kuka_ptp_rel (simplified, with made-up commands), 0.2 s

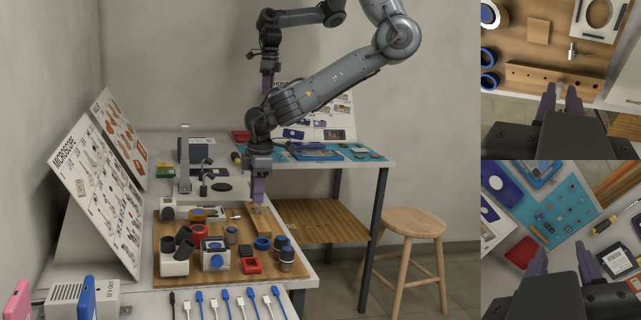R joints 10 54 -37 113 -84 -42 -53, 300 -300 262, 0 0 -100, 0 100 0, 46. L joints -37 6 13 95 -24 -58 42, 150 339 79, 0 0 -100, 48 -88 0, 19. Torso joints 698. Base. Camera -113 1353 515, 28 -91 -31, -95 -31 5

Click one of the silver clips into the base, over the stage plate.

L: PTP_REL {A1 1.20, A2 0.68, A3 -1.11, A4 -3.14, A5 1.65, A6 1.82, A7 -0.78}
